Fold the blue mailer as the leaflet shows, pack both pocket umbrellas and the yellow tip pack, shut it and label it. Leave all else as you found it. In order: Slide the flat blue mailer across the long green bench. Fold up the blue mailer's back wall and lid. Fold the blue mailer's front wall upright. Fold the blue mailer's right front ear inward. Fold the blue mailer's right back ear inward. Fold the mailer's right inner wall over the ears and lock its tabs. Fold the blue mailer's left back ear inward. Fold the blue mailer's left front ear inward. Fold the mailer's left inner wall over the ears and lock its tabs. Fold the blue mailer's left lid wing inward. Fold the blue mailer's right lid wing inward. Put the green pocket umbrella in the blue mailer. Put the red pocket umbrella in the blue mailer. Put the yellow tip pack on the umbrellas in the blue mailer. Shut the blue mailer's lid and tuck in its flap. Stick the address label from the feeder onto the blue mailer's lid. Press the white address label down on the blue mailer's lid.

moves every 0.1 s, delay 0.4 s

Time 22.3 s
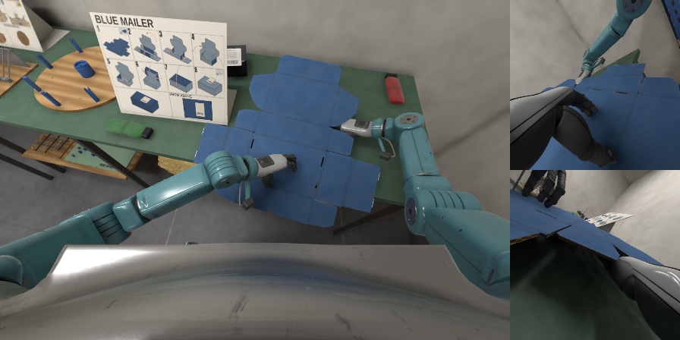C563 R568645357466592518418462542028t555604574i526641601m504653602e588593276 L519634312529596505420527447075t516499624i521409626m505408625e421602267 E500563

L502507502493499519500m499497502
L501509502492499519500m499496503
L499509501494499513500m499495503
L497510500496499507500m499494503
Lm499493502
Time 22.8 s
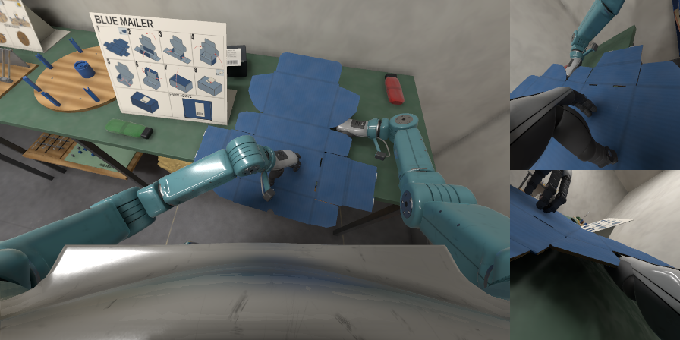C563 R567645357464591519418459541028t555604574i526641601m504653602e587592277 L521633313504600499418503443075t515499624i521407626m505410623e431600274 E500563

Lm499492502
Lm498491502
R501497500499500499500t500501500
R500487497497498494500 Lm498490502
R499476493494496488500
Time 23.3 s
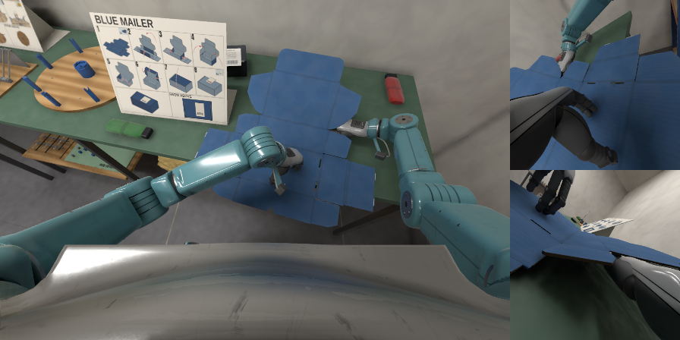C563 R567645357464591519418459541028t555604575i526641601m504653602e587592277 L521633314493600495419491442076t515499624i521407626m504410625e438597279 E500563

R497471487493497487500t499501499 Li501500499m499489502
R495474481494499489500t501500499 Li501500500m499489502
R494478477495500490500t502500499 Lm499489501
R493481474495500490500t503500499 Lm499489501
R492485472496499491500t504499499 Li499500500m498488501
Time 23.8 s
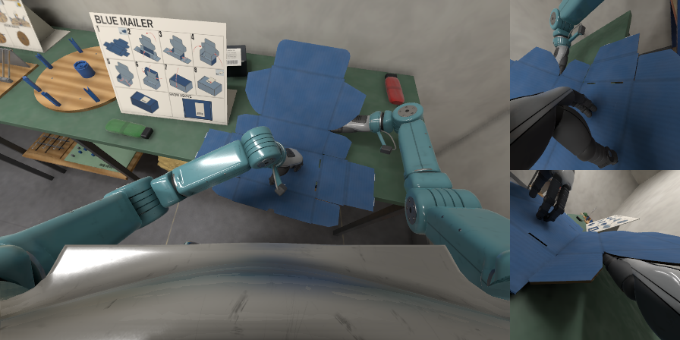C563 R567638355474596513413471540028t554604575i526641601m504653602e589593274 L521633313492600495419491442076t515499624i521406626m504409625e438597279 E500563

R493489474497499492500
R497496490498499497500t506499499
R503503510500500503500t507498499 Lm498488501
R507514528503499510500 Lm499488500
R510524537506499514500t505498500 Lm499487500
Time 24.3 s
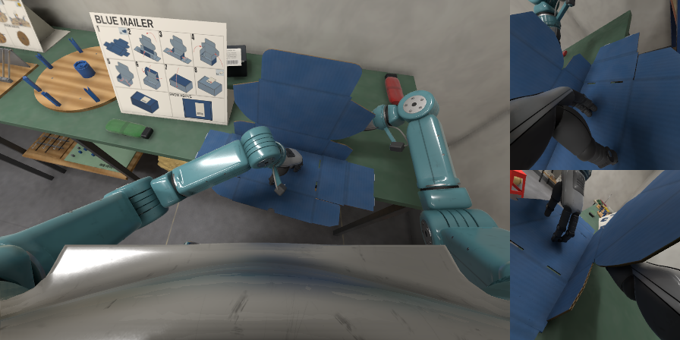C563 R564629342492600505409491541027t552605575i526641601m504653602e595596264 L521633313492600494419490442077t515499624i521406625m504408626e438597279 E500563

R509531535507500515500t505498500
R508533529507500513500
R505528521507500510500 Lm498487500
R502516512504501506500
Rt500500501 Lm498487500
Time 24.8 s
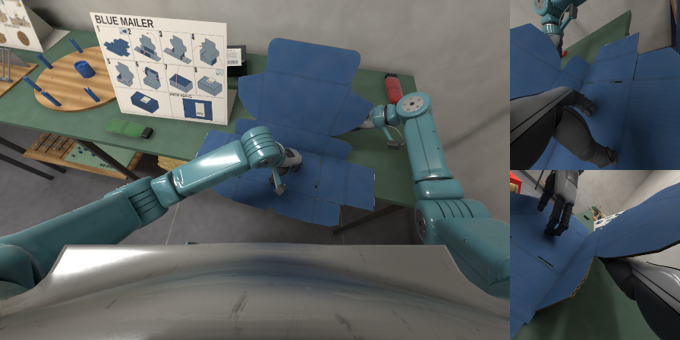C563 R566634351480598508411478540028t557604574i526641601m504653602e593594269 L521633313492600494419490442077t515499624i521406625m504408625e438597279 E500563

Rt499500500
Rt496501500 Lm498487500
Rt498501500
Rt497501500 Lm498486501
R501502501
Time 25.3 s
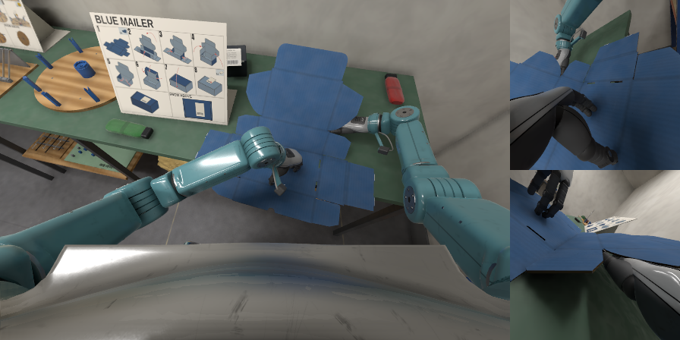C563 R567643358468593515415464539030t560602574i526641601m504653602e588590279 L521634313492600494419490442077t515499624i521406625m504407625e438597279 E500563

R501502502 Li501501500
R501502502t499500500
hold
Lm498486500
hold
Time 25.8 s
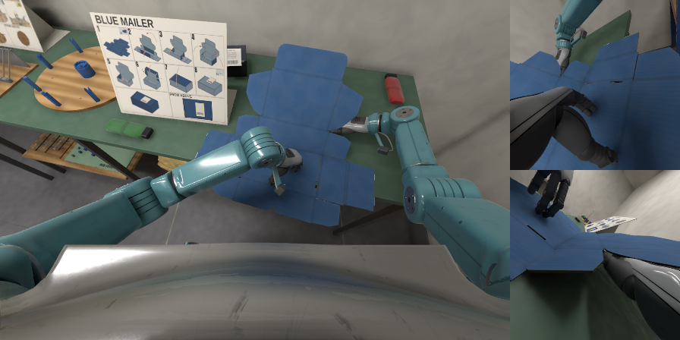C563 R567643358468594515415465539028t556603574i526641601m504653602e588590279 L521633313492600494419490442078t515499624i521406625m504407625e438597279 E500563

hold
L497497502
L495485502
L483480508499498501500m499494500
L466484513501497499500m501509500
L452493518502495498500m502512500
L448498520502495498500m502510500
